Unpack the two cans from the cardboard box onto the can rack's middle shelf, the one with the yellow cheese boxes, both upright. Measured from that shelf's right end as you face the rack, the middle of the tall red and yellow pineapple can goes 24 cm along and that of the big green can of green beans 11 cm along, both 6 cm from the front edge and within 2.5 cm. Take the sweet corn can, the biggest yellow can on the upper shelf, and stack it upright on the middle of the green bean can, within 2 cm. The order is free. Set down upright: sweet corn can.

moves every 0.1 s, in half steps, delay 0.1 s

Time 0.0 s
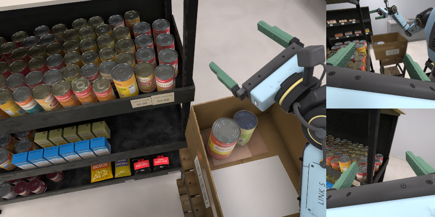C558 R532586335449508585578464550110e561636237 L396594313600507502500531405110e319639260

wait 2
R500502500e496498498 L500502500e499498496
Re493496493 Le502494492
Re489492491 Le502490489
R500502500e488490489 Le503486486
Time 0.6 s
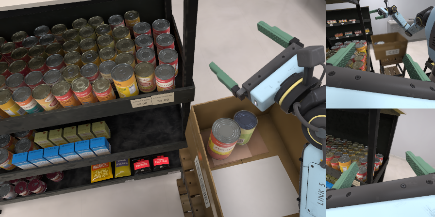C558 R532586335449508585578464550110e559635236 L396594313600507503500531405110e320638259

Re487488487 Le503484483
Re484486487 L500502500e505482482
Re481484486 Le504478481
Re481482486 Le504476481
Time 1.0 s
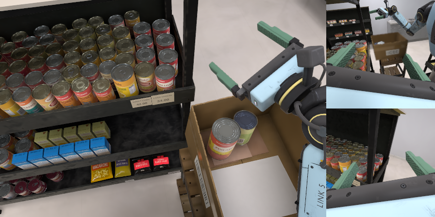C558 R532586335449508585579464550110e556632233 L396594313600507502500531405110e320634255

Re481482486 Le505476482
Re481480486 Le505478482
Re482480488 Le506478484
R501500502e483482490 L500500500e505478487
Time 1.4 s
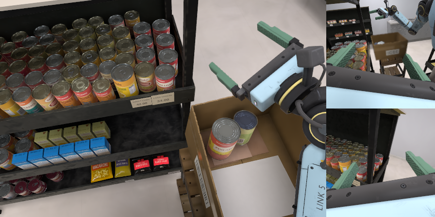C558 R532586335449508585578464550110e552628230 L396594313600507502500531405110e322629251

Re486484493 Le505480489
Re489488495 Le504484492
L500498500
R500498500e498494497 Le501492497
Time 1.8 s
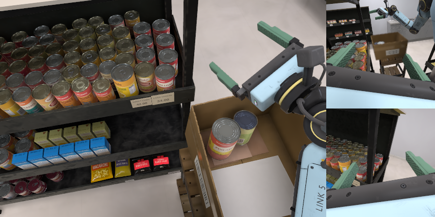C558 R533586335449508585579464550110e549625229 L396594313600507502500531405110e322626249

hold
hold
hold
hold
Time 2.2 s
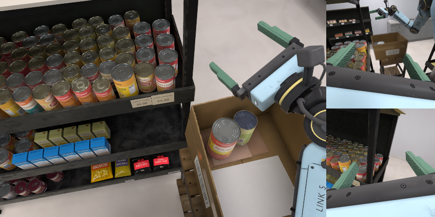C558 R533586335449508585579464550110e549625229 L396594313600507502500531405110e322625248

R507514496494494499495
R515528490489488498500 L500500500
R521540488484484498500
R524550486481482496500
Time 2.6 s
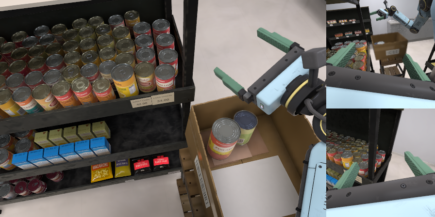C558 R536593333441516579573468561105e550623229 L396594313600507502500531405110e322625248

R525558483477478494500
R527560482477476494500
R527564482476476492500
R523564484476476490500
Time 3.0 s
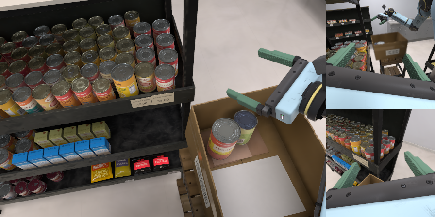C558 R542607329429532563559478578105e555618230 L396594313600507502500531405110e322625248

R520564484475476488500
R519564485477478487500
R519564485478478486500
R516564484479476483500
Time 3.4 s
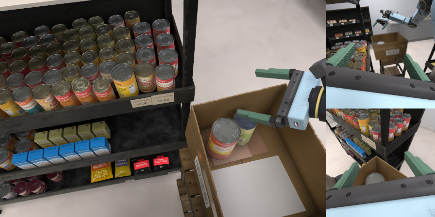C558 R546621325424549542542487590105e560611234 L396594313600507502500531405110e322625248

R514564485480476482500
R512564489482476481500
R509562489484476480500
R509560489485478478500
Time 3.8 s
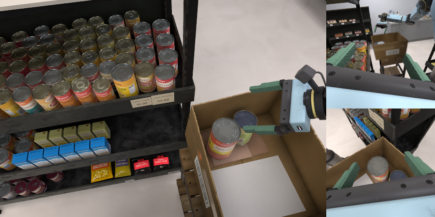C558 R548633323425562523525494597105e564604240 L396594313600507502500531405110e322625248

R507556493487480480500
R504548495490484482500
R502536496493488486500
R502526496496490491500
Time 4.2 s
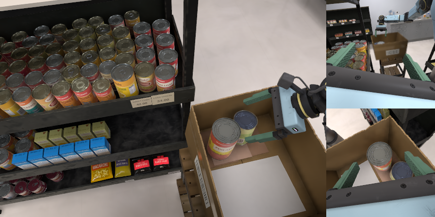C558 R549644321432573508512500599105e566600245 L396594313600507502500531405110e322625248

R502512499498494494500
R502504499
R500500500
hold
R497502499
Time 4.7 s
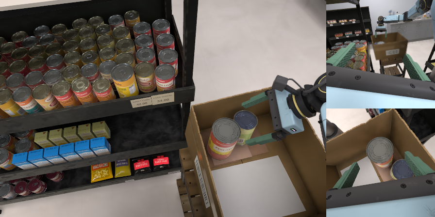C558 R549646321434575506509500600105e566600246 L396594313600507502500531405110e322625248

R488514501500496500500
R476528500500490500500
R467540501500488500500
R462548501500488500500
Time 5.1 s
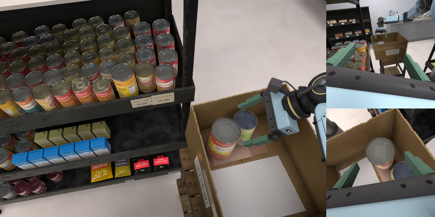C558 R546650321434575503504500600105e565601248 L396594313600507502500531405110e322625248

R464548500500492500500
R468546500500496500500
R471548500
R474546501
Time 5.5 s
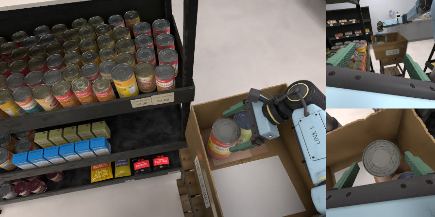C558 R537662321433575499498500600105e563606249 L396594313600507502500531405110e322625248

R478538500500500500500
R483530500
R491516501
hold
